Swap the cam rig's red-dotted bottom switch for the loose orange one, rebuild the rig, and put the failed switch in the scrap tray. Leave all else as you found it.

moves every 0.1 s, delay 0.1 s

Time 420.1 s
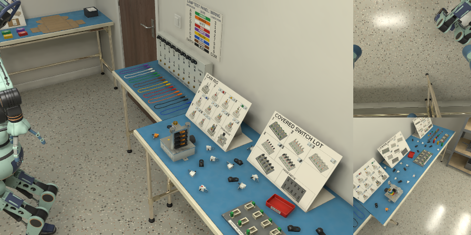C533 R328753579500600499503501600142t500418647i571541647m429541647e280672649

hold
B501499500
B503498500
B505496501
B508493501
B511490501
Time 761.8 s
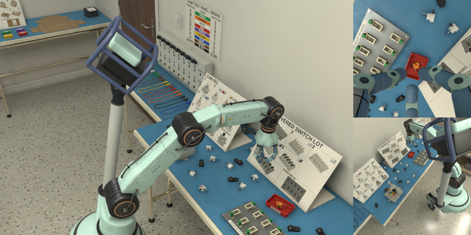C533 R589754559500600500583500556019t500483646i516509646m485509646e508696530

hold
hold
hold
hold
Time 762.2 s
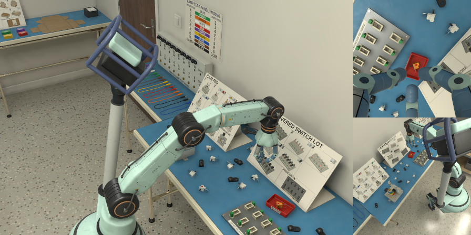C533 R589754559500600500583500556019t500483646i516509646m485509646e508696530

hold
hold
hold
hold
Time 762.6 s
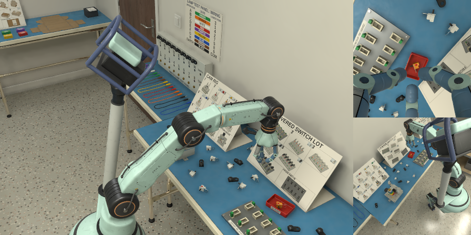C533 R589754559500600500583500556019t500483646i516509646m485509646e508696530

done
